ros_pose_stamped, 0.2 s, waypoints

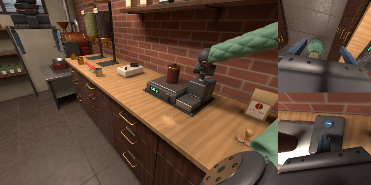R 461 -880 1072, 22 -60 -77, -94 -34 0, 0. L 811 -110 1292, 0 0 -100, 0 -100 0, 110. Camera 130 -65 1387, 67 -56 -48, -64 -77 0
right_pose: {position: {x: 0.4613, y: -0.8804, z: 1.0720}, orientation: {x: 0.771, y: -0.539, z: 0.279, w: 0.194}}
right_gripper: {position: 0.0000}
left_pose: {position: {x: 0.8111, y: -0.1099, z: 1.2917}, orientation: {x: -1.000, y: -0.001, z: 0.001, w: 0.001}}
left_gripper: {position: 0.1100}

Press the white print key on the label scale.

right_pose: {position: {x: 0.4619, y: -0.8801, z: 1.0660}, orientation: {x: 0.770, y: -0.539, z: 0.280, w: 0.195}}
left_pose: {position: {x: 0.8101, y: -0.1088, z: 1.2931}, orientation: {x: -1.000, y: -0.001, z: 0.000, w: 0.001}}
